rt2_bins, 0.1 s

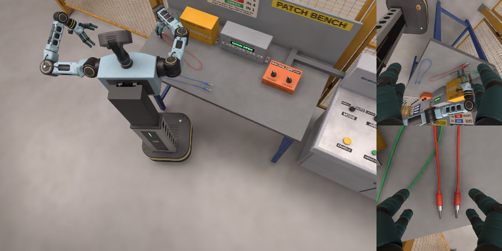R 580 -79 958, 0 0 -100, -73 69 0, 90, tips 19 -53 131, 19 53 131, -19 53 131, -19 -53 131. L 364 333 1203, 2 -52 -85, 100 4 0, 112, tips 19 66 131, 19 -66 131, -19 -66 131, -19 66 131. Base. Camera -737 -539 2659, 32 13 -94, 6 -99 -12

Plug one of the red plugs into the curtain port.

0 128 128 127 128 128 128 55 128 130 128 128 125 128 128 126 128 128 130 128 128 128 128 128 128 128 0 128 128 128 128 128 128 128 128 128 128 128 128 128 128 128
